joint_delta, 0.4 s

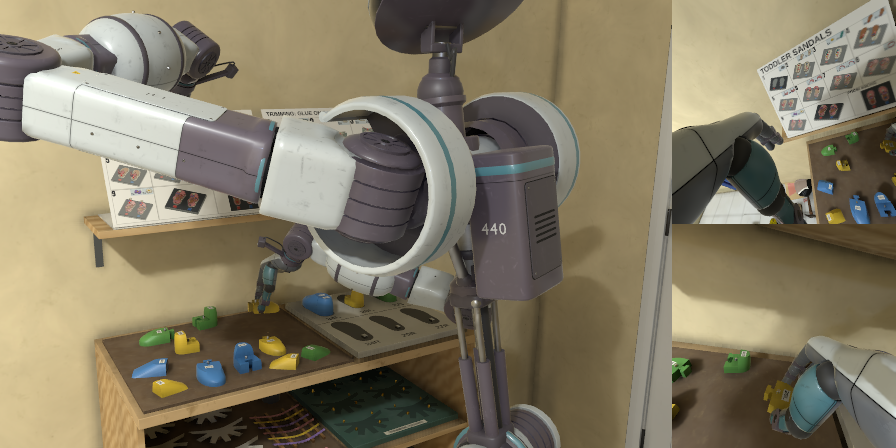R joints 32 31 -22 101 14 -75 67, 747 -275 94, 20 27 -94, 82 -58 1, 25, tips 22 27 153, 23 88 155, 9 55 79. L joints 118 41 -89 113 73 -86 73, 648 67 520, 0 0 -100, -100 0 0, 119, tips 22 14 152, 30 -130 154, 6 -130 154. Torso joints 558. Camera -485 877 688, 63 -75 -22, -77 -64 0

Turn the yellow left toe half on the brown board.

R466610511464768666235485t503525494i503476494m500500500 L500501500500500500499500
